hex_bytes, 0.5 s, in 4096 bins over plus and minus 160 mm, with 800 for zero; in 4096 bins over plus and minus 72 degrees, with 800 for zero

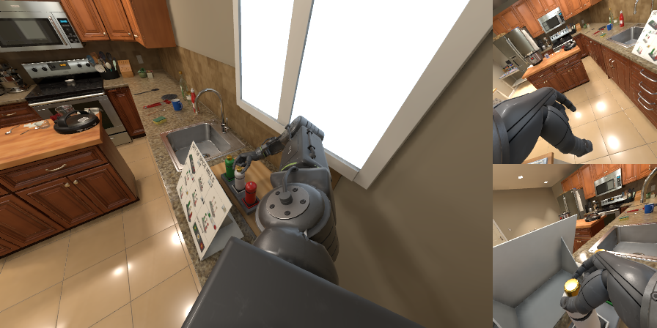R -37 534 558, -49 54 -68, -81 0 58, 21, tips 13 16 105, 13 62 106, 5 36 62, -8 34 55, -18 33 50. L -485 368 -240, 18 97 18, 71 0 -71, 37, tips 12 -5 104, 13 -73 106, 5 -37 62, -9 -34 55, -18 -33 50. Base. Head -65 42. Camera 1621, 0 67 75, 100 0 0

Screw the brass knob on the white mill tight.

8067EF7FE800800800CDC8038348018017D280180080080080080080080080080080280D7FD8008008008AF800800800800800800800800800800800800800800800800800800800800
